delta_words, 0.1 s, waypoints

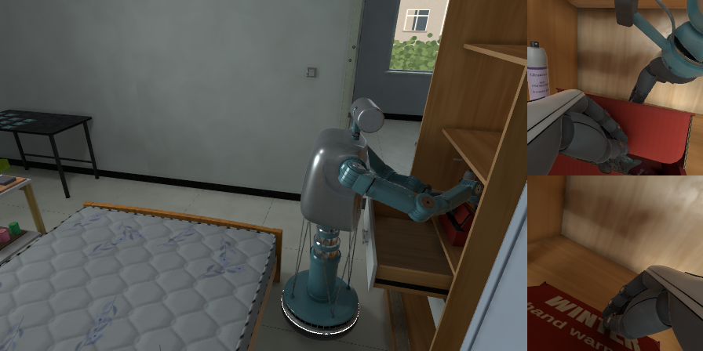R 1025 843 1344, 10 94 34, 98 -3 -20, 0, tips 15 45 124, 21 54 125, 4 52 126. L 913 844 1369, 40 64 -65, -90 15 -40, 0, tips 15 -43 125, 21 -54 125, 4 -49 124. Base. Camera 1118, 1 44 90, 100 -1 0

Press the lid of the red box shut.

R left 4 down 9 away 2 tipleft 1t500504499i499495499m500495498 L left 2 down 4 tipaway 0t500496499i500503499m500500500 B500499501
